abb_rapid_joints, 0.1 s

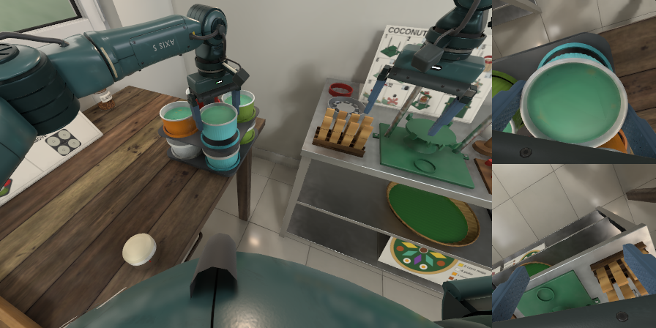R joints 98 69 -77 103 -82 109 -99, 420 -360 247, 0 0 -100, 70 71 0, 110. L joints 96 4 -93 53 -83 92 -100, 571 14 172, 0 0 -100, -52 86 0, 104. Torso joints 320. Base. Camera 108 -9 486, 67 -7 -74, -11 -99 0
T_ROB_R: MoveAbsJ [97.6,68.7,-77.1,103.0,-82.2,108.8,-99.3], vmax, fine, tool0;
T_ROB_R: g_MoveTo 110.0;
T_ROB_L: MoveAbsJ [96.4,3.7,-93.0,52.8,-83.3,91.5,-99.7], vmax, fine, tool0;
T_ROB_L: g_MoveTo 104.1;
Set_torso [319.7];
Set_base [0.0,0.0,0.0];

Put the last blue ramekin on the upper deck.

T_ROB_R: MoveAbsJ [97.6,68.8,-77.0,103.2,-82.2,108.8,-99.3], vmax, fine, tool0;
T_ROB_L: MoveAbsJ [95.4,4.1,-93.4,53.8,-83.9,90.5,-99.3], vmax, fine, tool0;
T_ROB_L: g_MoveTo 94.2;
